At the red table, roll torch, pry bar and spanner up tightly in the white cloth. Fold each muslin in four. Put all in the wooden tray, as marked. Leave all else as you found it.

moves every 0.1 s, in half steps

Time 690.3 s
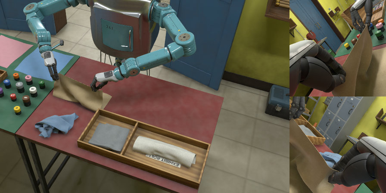C545 R404787566527590465516460410000t513539626i519549625m505549626e355757668 L458785547460592502588538530000t514454622i520447625m504445625e564728571

R512518537488498504500 L514520543492500509500e534532514
R510518535488498504500 L513520541492500509500e539566520
R512520534487498503500 L512522537491498508500e537576524
R512524531488498502500 L512524534491498508500
R511526530490498503500 L512528531492500509500
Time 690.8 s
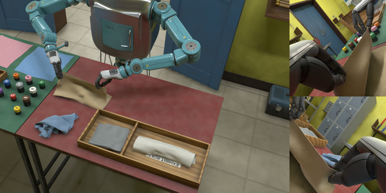C545 R407792575525586456518451415000t513539626i519549625m505549626e355760679 L461790557453588495584547528000t514454622i520447625m504446625e573743576

R509526527490498503500 L513530528492500509500
R510528525490498503500 L511530527492500509500
R508528522490498503500 L510530525493498508500
R508528519490498503500 L509530521495498507500
R505528516491498502500 L508530519494500505500
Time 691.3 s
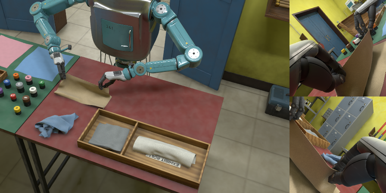C545 R409799580523583448522444420000t513539626i519549625m505549626e358766687 L463798563447584489580554525000t514454622i520447625m504445625e578757584

R506528513494498502500 L505530516495500504500
R503528510497498503500 L504528512495500504500
R502526509497498503500 L503528510495498504500
R502526509496500501500 L503528510
R503524507496500501500 L505528509497498503500
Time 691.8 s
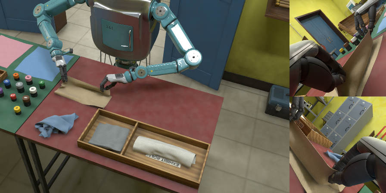C545 R410806583522581445523441423000t513539626i519549625m505549626e361771691 L464805567445582485579557524000t514454622i520447625m504446625e580766591

R503522507496498501500 L503524507495500504500
R502520506497498503500 L503522507
R501514504 L502514506
hold
R501502502 L500502500
hold
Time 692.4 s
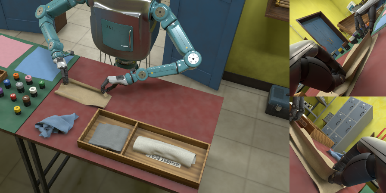C545 R411810584522580444525440424000t513539626i519549625m505549626e363773693 L465809568443581484578559523000t514454622i520447625m504446625e580770594

hold
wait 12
R496490495 L499490496
R495478491502500499500 L495478491500500497500
R496470488506502498500 L494468487503500495500
R494464487506502498500 L495464484506500495500
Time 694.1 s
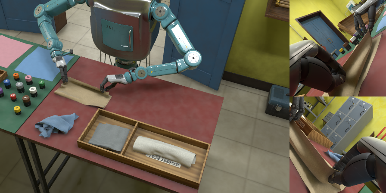C545 R410806582522581446524441423000t513539626i519549625m505549626e361771691 L464805566445582485579557523000t514454622i520447625m504446625e580767591

R493460485506500498500 L493460482506500495500
R491460482509500498500 L491458479508500494500
R488460476510502497500 L487458474508502491500
R486460470513504497500 L485460469510502490500
R485462466515504496500 L484460464510500490500
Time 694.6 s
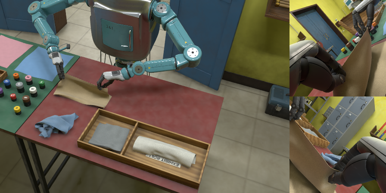C545 R407796577523585452521448417000t513539626i519549625m505549626e356762683 L462795560450586491582550526000t514454622i520447625m504446625e576753581

R484464464516502495500 L481460461511500488500
R483464463516502495500 L480462459511500488500e460410460
R483464463515502496500 L480464459511502488500e454404465
R483470463515504496500 L480468459511500488500e450406473
R480474462515504496500 L480470457510500490500e452424482
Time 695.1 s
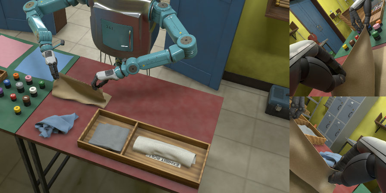C545 R403787568526590464517459410000t513539626i519549625m505549626e354755671 L457786550460591500587538530000t514454622i520447625m504446625e565730571

R479478461513504494500 L479474455508500491500e459470487
R477480459512502496500 L475478456511500491500e466508489
R475484459510502497500 L476482458512500493500e463520489
R475486459512504496500 L475482459512502493500
R476488460512504496500 L475486459509502492500
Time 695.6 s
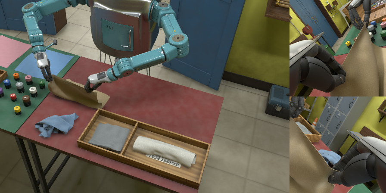C545 R397782557529592474513470406000t513539626i519549625m505549626e356752660 L451780539467594510590528533000t514454622i520447625m504446625e554729568

R477490462512504496500 L476490460509500492500
R480496465513504497500 L478496464509500492500
R481502469514504499500 L479502468510500490500
R483508473513504500500 L480508472508500488500
R486510476513504500500 L483510475507500489500
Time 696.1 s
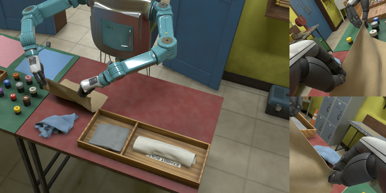C545 R392782549531594485509481402000t514539626i519549625m505549626e359750650 L446780530475595519592517534000t514454622i520447625m504446625e540732566

R489516480510504500500 L488516482505500493500
R493518485506502501500 L492520486502500496500
R494522489504500502500 L494522489
R497522493e505500491 L497522490500498497500
R497522493503500500500 L498524491
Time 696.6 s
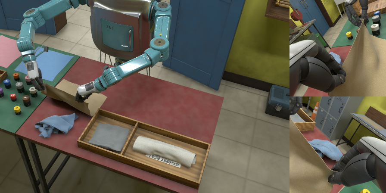C545 R390787545530595490508487401000t514539626i519549625m505549626e362751645 L443785527479595521593513535000t514454622i520447625m504446625e532735567

R497520493503502500500 L498524494500500497500
R498518494 L498520494
R499514496 L498516494500500497500
R499510498 L499510496
hold
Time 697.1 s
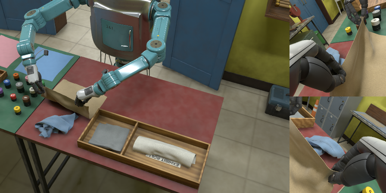C545 R389791544530595491507489401000t514539626i519549625m505549626e364752643 L443790525481596522593510535000t514454622i520447625m504446625e529738567

R500500500
hold
hold
hold
R502498509498498501500 L503498507497500503500
R505494519494498502500 L505498516495500507500e535492495
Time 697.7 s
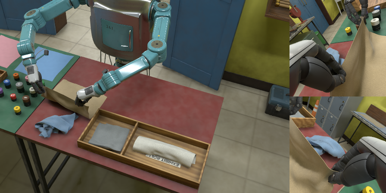C545 R390791545529595491508488401000t514539626i519549625m505549626e363752644 L443790526480596520593512535000t514454622i520447625m504446625e530738567

R508492529488498502500 L510500525493500511500
R510492535484498503500 L511500530490502513500
R511494540484498503500 L512502534489502514500
R513496541484498503500 L512502534489502514500
R513498541483496504500 L513506536489500514500
